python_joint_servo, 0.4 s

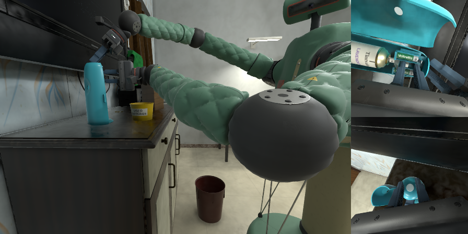R joints 119 9 -112 77 92 -46 -135, 964 190 1191, 60 33 -73, 48 -88 0, 28. L joints 70 41 -66 109 -7 -72 -15, 941 186 1131, 99 14 0, 0 0 100, 21. Torso joints 604. Base. Camera 598 786 1077, 9 -98 -17, -100 -9 -2
right.servo_j([2.070, 0.160, -1.952, 1.339, 1.606, -0.809, -2.364])
right.gripper.move(0.028)
left.servo_j([1.222, 0.719, -1.157, 1.908, -0.118, -1.263, -0.263])
left.gripper.move(0.021)
torso.move(0.604)
base.move(0.000, 0.000, 0.000)

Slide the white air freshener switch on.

right.servo_j([2.057, 0.153, -1.957, 1.330, 1.617, -0.820, -2.376])
left.servo_j([1.236, 0.718, -1.148, 1.909, -0.101, -1.266, -0.278])
left.gripper.move(0.020)
torso.move(0.603)
